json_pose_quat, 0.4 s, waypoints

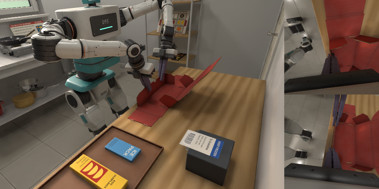R 445 -65 56, 3 42 -91, 100 0 4, 2. L 446 70 57, 3 -42 -91, 100 0 4, 3. Base. Camera 867 -748 480, -49 72 -50, 84 54 -5
{"right": {"position": [0.445, -0.065, 0.056], "rotation": [0.140, -0.688, -0.692, -0.166], "gripper": 0.002}, "left": {"position": [0.446, 0.070, 0.057], "rotation": [0.165, 0.694, 0.687, -0.140], "gripper": 0.003}, "base": [0.000, 0.000, 0.000]}

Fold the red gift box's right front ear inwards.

{"right": {"rotation": [0.141, -0.688, -0.692, -0.166], "gripper": 0.030}, "left": {"rotation": [0.166, 0.694, 0.687, -0.140], "gripper": 0.000}}
